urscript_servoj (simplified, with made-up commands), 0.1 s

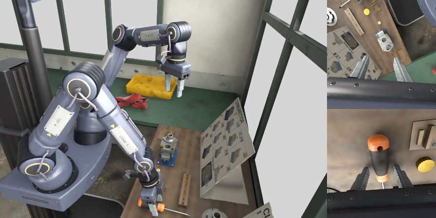R joints -32 42 -29 113 -9 18 18, 469 -147 18, 24 0 -97, 2 100 0, 54. L joints -13 27 26 62 152 -105 89, 462 108 375, -1 0 -100, -82 57 0, 54. Torso joints 454. Base. Camera 564 -691 757, -14 85 -50, 98 20 5
right: servoj([-0.5606, 0.7381, -0.5144, 1.9802, -0.1593, 0.3087, 0.3200])
right: rq_move(130)
left: servoj([-0.2253, 0.4654, 0.4505, 1.0870, 2.6584, -1.8298, 1.5449])
left: rq_move(131)
set_torso([0.454])
set_base([0.000, 0.000, 0.0000])

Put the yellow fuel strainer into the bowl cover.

right: servoj([-0.5898, 0.7004, -0.5298, 1.9908, -0.1641, 0.3408, 0.3256])
set_base([0.000, 0.000, -0.0001])
